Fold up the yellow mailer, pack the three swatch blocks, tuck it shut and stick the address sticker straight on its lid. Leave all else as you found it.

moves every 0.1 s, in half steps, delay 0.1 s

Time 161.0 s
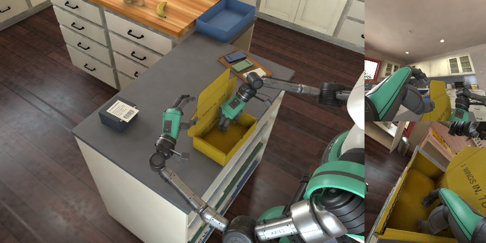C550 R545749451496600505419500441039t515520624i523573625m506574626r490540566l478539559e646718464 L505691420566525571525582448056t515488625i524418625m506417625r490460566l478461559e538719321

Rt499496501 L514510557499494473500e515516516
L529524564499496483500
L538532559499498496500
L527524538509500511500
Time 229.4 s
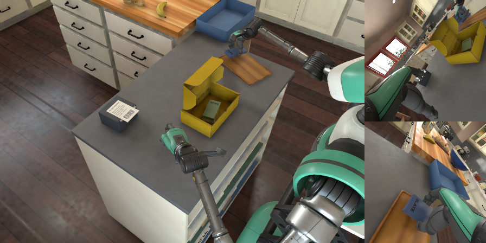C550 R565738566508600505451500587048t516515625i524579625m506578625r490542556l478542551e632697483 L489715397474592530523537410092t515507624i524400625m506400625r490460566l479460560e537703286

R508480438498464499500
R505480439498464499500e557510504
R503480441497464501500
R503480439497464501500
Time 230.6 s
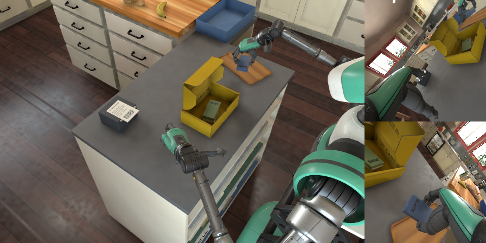C550 R568726527502599510403500525048t515515625i524579625m506578625r490543556l478542551e662702483 L489715397474592531523537410092t515507624i524400625m506400625r490460566l479460560e537703287

R494480418498466499500
R486484408498472499500
R479488403498478499500
R471496402
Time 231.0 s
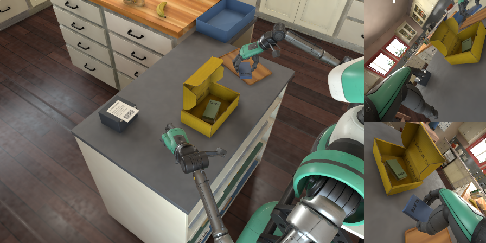C550 R566722509501600510400500502048t515515625i524579625m506578625r490543556l478542551e665702483 L489715397474592530523537410092t515507624i524400625m506400625r490460566l479460560e537703287

R464500403
R459502405499504502500
R453502410499508502500
R439502421500516500500
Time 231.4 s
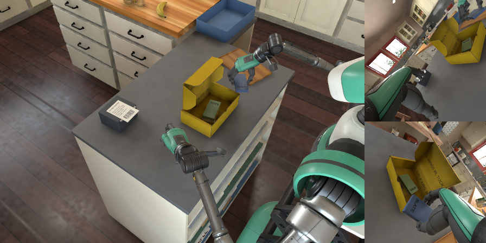C550 R557723488500600510400500502048t515515625i524579625m506578625r490543556l478542551e660706481 L489715397474592530523537410092t515507624i524400625m506400625r490460566l479460560e537703287

R428504434498524499500
R419506444500530500500
R417510454500534500500
R420528468499532502500
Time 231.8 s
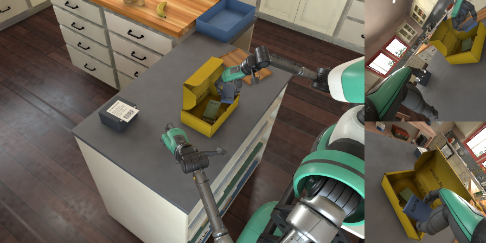C550 R541724474503600509402501521048t515515625i524579625m506578625r490543556l478542551e642711478 L489715397474592530523537410092t515507624i524400625m506400625r490460566l479460560e537703287

R428548481499526502500
R451566493502518501500i499495500m500490498
R475570503
R492554503499502502500t501516497
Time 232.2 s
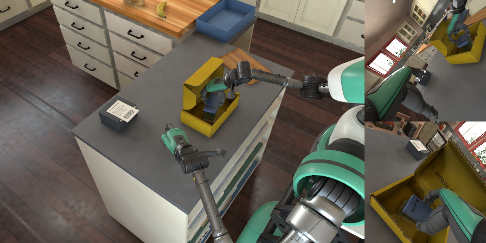C550 R528735470504600509407500537048t515515625i523579626m506578625r490543556l478542551e628715471 L489715397474592530523537410092t515507624i524400625m506400625r490460566l479460560e537703287

R501530503
R502512501
R502504501502500501500t500511498i500496499m500492498
Rt500504500i500499500m500497500
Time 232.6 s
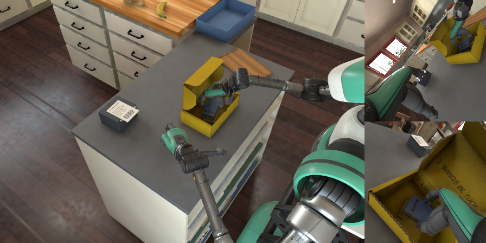C550 R527741471503600508407500538048t515515624i523579626m506578626r490543556l478542551e629717470 L489715397474592531523537410092t515507624i524400625m506400625r490460566l479460560e537703287

Rt500499500i500501500m500501500
Rt500499500i500502500
Rt500499500i500502500m500502500
Rt500498500i500503500m500502500
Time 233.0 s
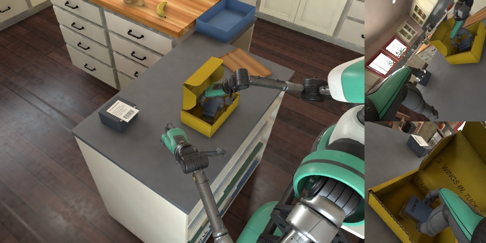C550 R527741471503600509407499538052t515513624i523580626m506580626r490543556l478542551e630717470 L489715397474592531523537410092t515507624i524400625m506400625r490460566l479460560e537703286

Rt500494500i500505500m500505500r500499501l500499501
Rt500494500i500505500m500506500r500498504l500500503
Rr500499503l500499503
Rr500499507l501498506
